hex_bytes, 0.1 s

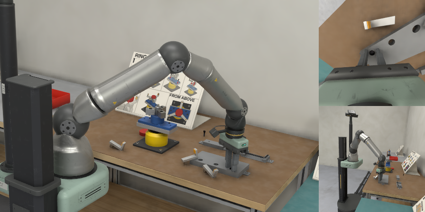R 296 809 1715, 0 100 0, -51 0 86, 24. Base. Camera 1691, 1 32 95, 100 -4 0

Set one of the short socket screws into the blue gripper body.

800800800800800800FFF800800800
